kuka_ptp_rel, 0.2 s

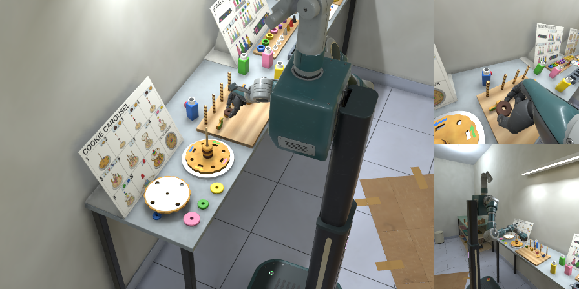R joints -28 33 1 124 -4 -62 88, 393 -302 132, 35 23 -91, 57 -82 1, 18, tips 15 23 124, 15 69 125, 6 45 63, -10 41 57, -22 41 51. Torso joints 869. Base. Camera -202 1114 1530, 29 -63 -72, -92 -40 -2

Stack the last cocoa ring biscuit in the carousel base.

PTP_REL {A1 2.26, A2 -1.92, A3 -4.63, A4 4.92, A5 -2.96, A6 -5.84, A7 -0.68}
GRIP(3.8)
SET_thumb({thumb_x -0.4, thumb_y -3.7, thumb_z 0.9})
SET_index({index_x 0.1, index_y 3.1, index_z 0.9})
SET_ring({ring_x 0.1, ring_y 0.9, ring_z -0.9})
